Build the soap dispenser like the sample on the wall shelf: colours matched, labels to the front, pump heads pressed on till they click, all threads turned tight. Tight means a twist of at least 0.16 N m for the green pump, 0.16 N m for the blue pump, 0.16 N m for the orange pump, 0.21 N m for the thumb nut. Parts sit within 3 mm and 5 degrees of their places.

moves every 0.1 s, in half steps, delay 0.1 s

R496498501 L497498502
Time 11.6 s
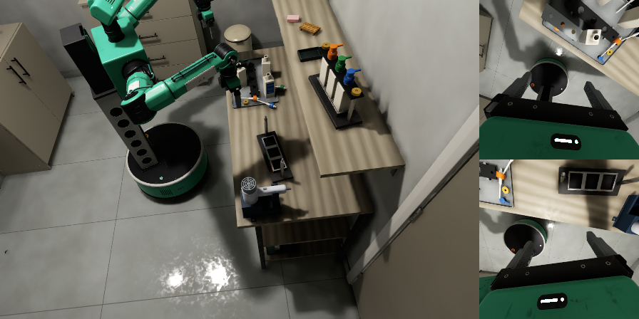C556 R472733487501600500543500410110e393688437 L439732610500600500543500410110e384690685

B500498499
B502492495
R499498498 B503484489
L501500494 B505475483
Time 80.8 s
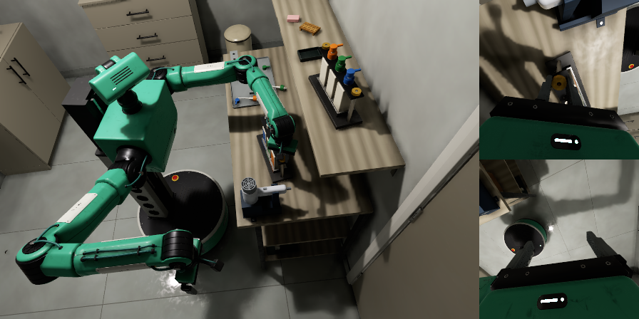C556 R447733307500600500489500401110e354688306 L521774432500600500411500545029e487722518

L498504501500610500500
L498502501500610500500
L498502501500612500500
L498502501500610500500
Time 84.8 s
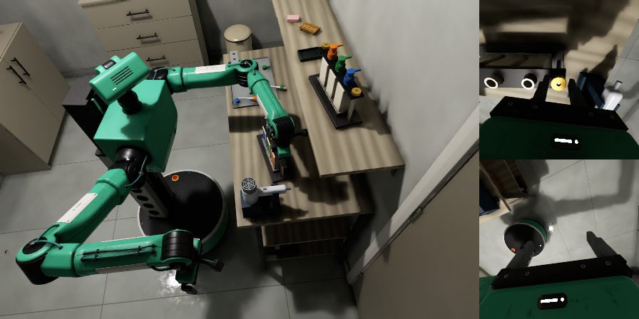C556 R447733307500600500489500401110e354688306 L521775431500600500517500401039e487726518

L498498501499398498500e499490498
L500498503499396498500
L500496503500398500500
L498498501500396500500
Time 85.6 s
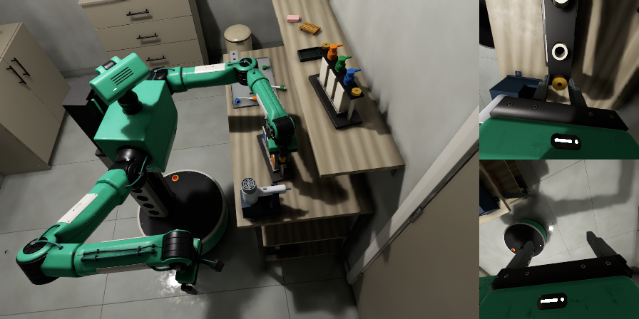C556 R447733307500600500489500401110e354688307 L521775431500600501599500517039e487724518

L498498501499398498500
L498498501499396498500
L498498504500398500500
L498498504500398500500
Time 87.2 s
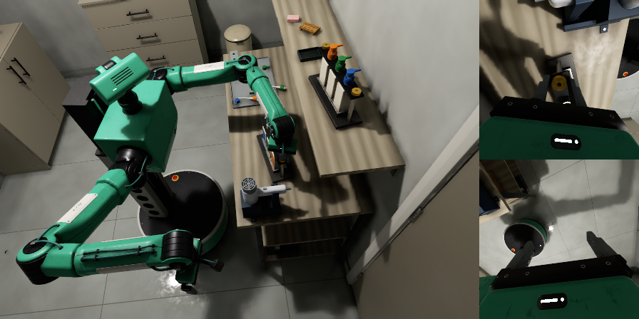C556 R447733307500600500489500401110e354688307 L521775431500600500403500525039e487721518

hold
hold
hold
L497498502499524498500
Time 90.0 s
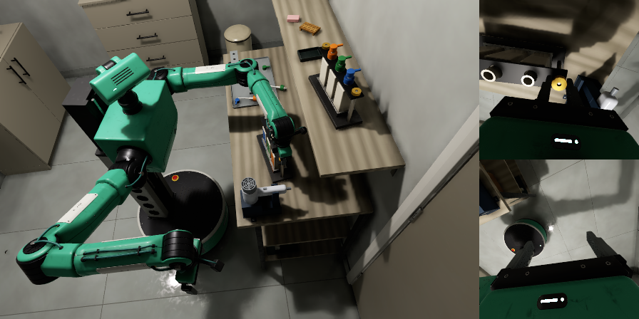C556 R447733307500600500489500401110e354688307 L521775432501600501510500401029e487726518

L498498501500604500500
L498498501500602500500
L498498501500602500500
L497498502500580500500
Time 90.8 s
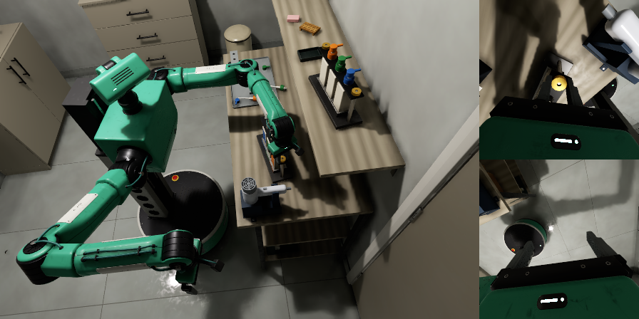C556 R447733307500600500489500401110e354688307 L521775432501600500414501449029e487727518

hold
hold
hold
L499498506500492500500
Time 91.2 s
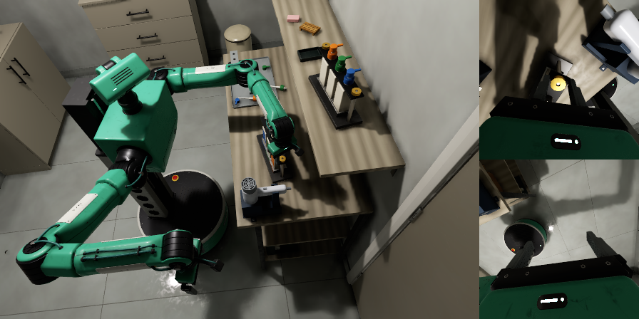C556 R447733307500600500489500401110e354688307 L521775431501600500414501450039e487727518

L498498504500456500500
L498498501500418500500
L498498501500400500500
L500498503500396500500
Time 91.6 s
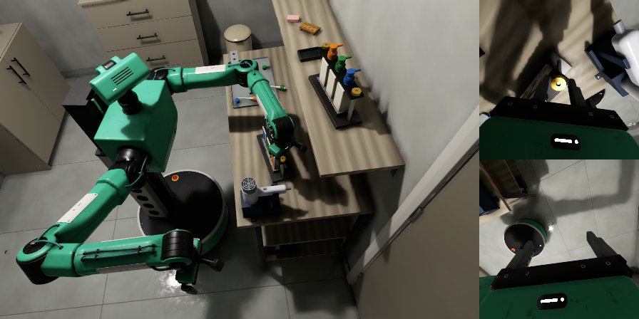C556 R447733307500600500489500401110e354688307 L521775431501600501434501425039e487727518

L498498504499396498500
L497498502499396498500
L498498501500398500500
L498498501500396500500
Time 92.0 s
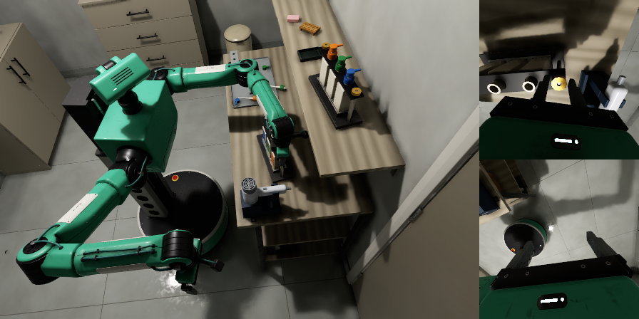C556 R447733307500600500489500401110e354688307 L521775432501600501507501400039e487726518

L498498501499398498500
L498498501499398498500
L498498504500398500500
L498498504500398500500e499490498
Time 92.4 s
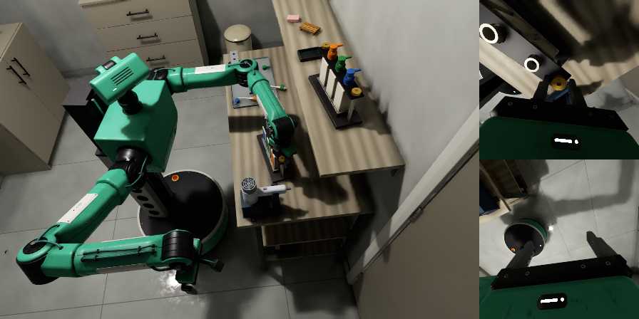C556 R447733307500600500489500401110e354688307 L521775431500600501576500435039e487726518

L498498501499398498500
L498496501499398498500
L498498501500396500500
L500498503500396500500
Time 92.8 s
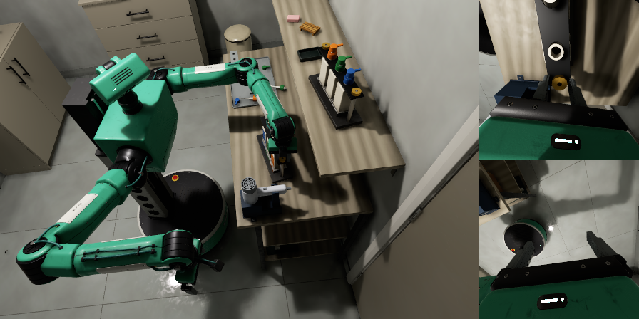C556 R447733307500600500489500401110e354688307 L521775431500600501600500507039e487724518

L497498502500398500500
L497498502499398498500
L500498503499396498500
L500498503500396500500
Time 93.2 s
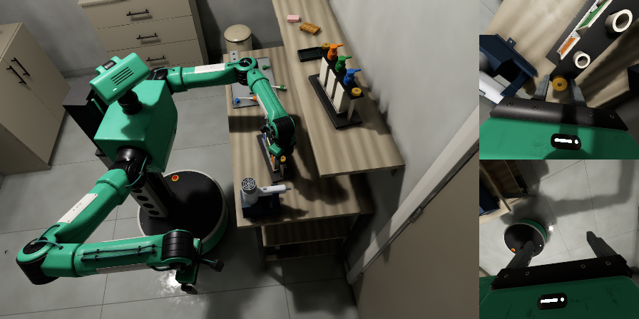C556 R447733307500600500489500401110e354688307 L521775431500600501573500568039e487724518

L498498504500398500500
L497498502500398500500
L498498501500396500500
L500498503500398500500
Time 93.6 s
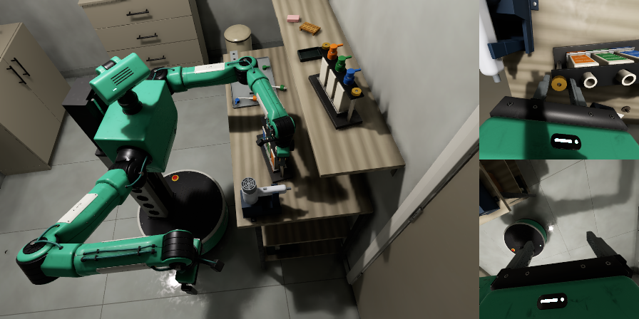C556 R447733307500600500489500401110e354688307 L521775431500600500493500600039e487723518

L500498503500398500500
L497498502500406500500
L497498502500440500500
hold
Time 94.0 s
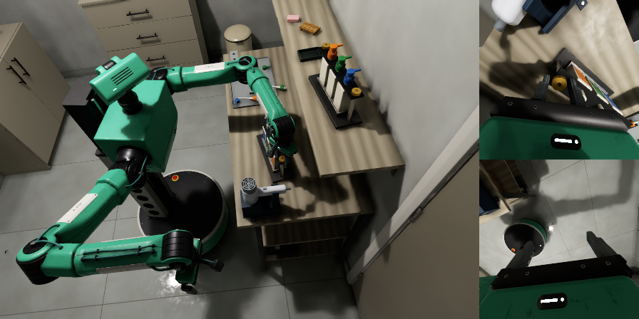C556 R447733307500600500489500401110e354688307 L521775431500600500426500567039e487722518

hold
L498498501500500500486
hold
hold
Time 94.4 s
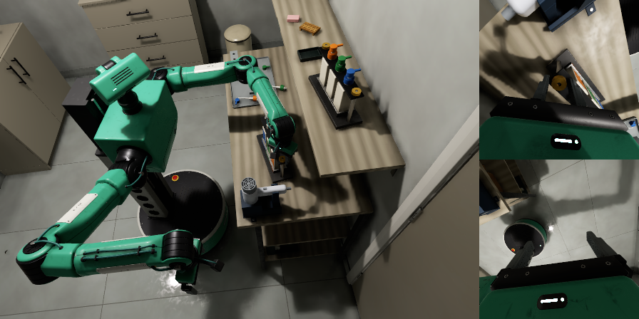C556 R447733307500600500489500401110e354688307 L521775432500600500420500560039e487722518

hold
L498498501500508500500
L498498501500544500500
L498498501500584500500
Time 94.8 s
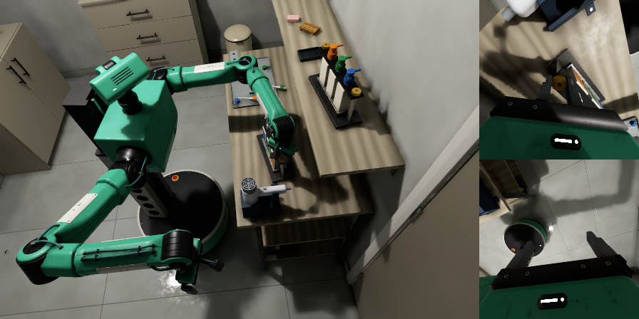C556 R447733307500600500489500401110e354688307 L521775432500600500421500562028e487722518

L498498501500600500500
L498498501500602500500
L498498501500604500500
L498498501500604500500
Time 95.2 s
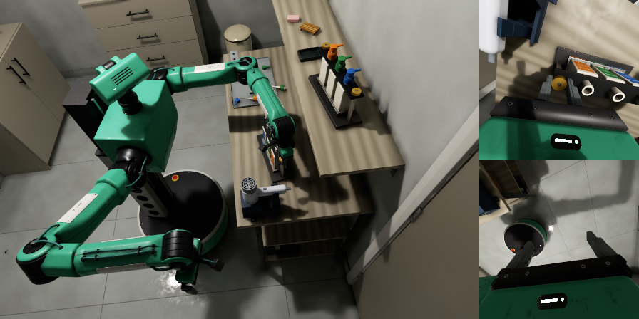C556 R447733307500600500489500401110e354688307 L521775432500600500480500598028e487723518

L498498501500604500500
L498498501498604501500
L498498501498602501500
L498498501499604498500
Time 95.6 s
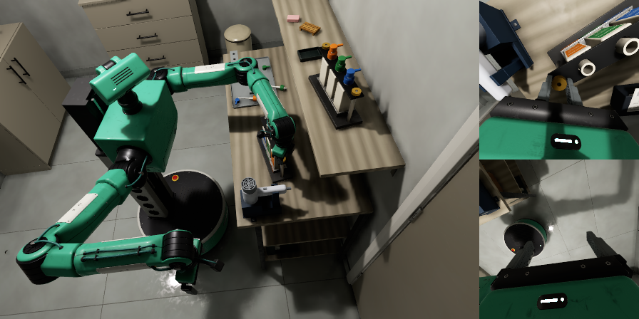C556 R447733307500600500489500401110e354688307 L521775432500600501555500583028e487724518

L497498500499604498500
L497498500498604501500
L497498502498606501500
L497498502500604500500
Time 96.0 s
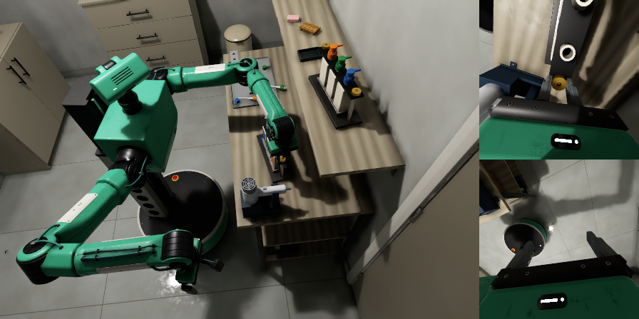C556 R447733307500600500489500401110e354688307 L521775431500600501596500529028e487725518

L498498504500602500500
L497498502500604500500
L498498504500604500500
L500498503500604500500
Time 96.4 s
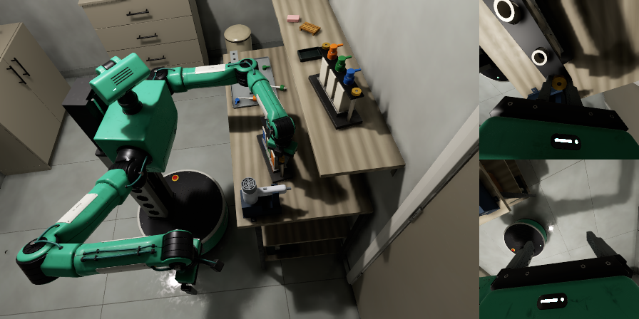C556 R447733307500600500489500401110e354688307 L521775431500600500582500443027e487726518

L500498503500604500500
L500498503500604500500
L500498503500602500500
L498498501500602500500
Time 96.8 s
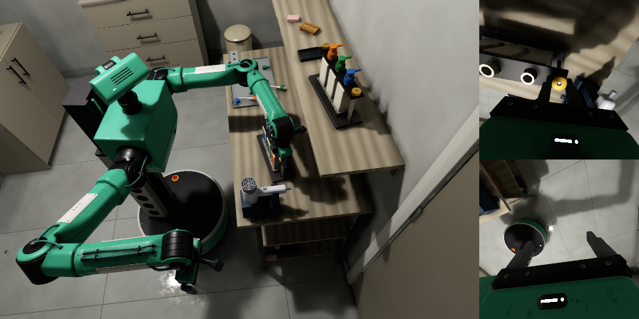C556 R447733307500600500489500401110e354688307 L521775432500600500517500401027e487726518

L498498501500602500500
L498498501500604500500
L500498500500604500500
L500498500500598500500
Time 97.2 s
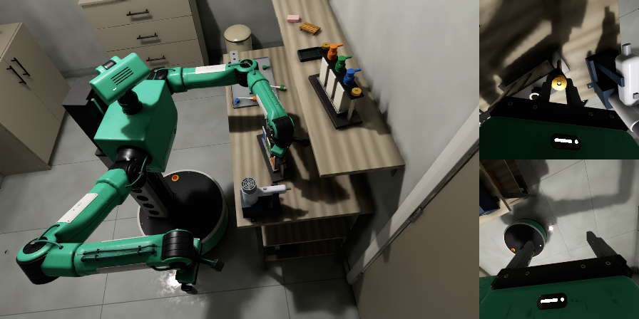C556 R447733307500600500489500401110e354688307 L521775432500600500443500418027e487727518

L500498500500560500500
L497498500500520500500
hold
hold
